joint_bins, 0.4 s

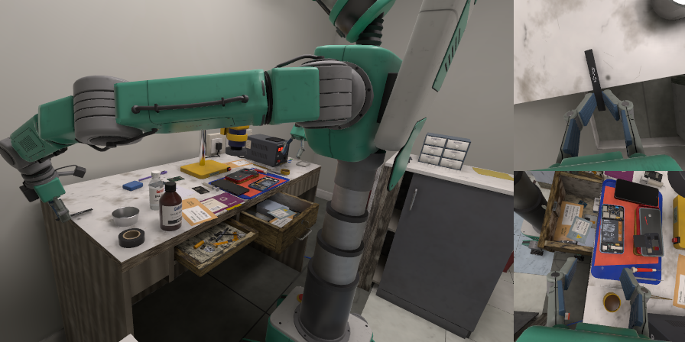R joints 135 60 16 128 -57 -29 120, 365 -289 131, 3 52 -85, 100 -6 0, 69. L joints 79 45 72 43 122 63 -102, 627 522 15, 11 -27 -96, -99 -1 -11, 13. Torso joints 319. Base. Camera -169 743 419, 54 -78 -32, -80 -59 10

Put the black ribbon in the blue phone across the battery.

128 128 128 128 128 128 128 151 133 132 126 138 125 128 135 22 128 128 128 128
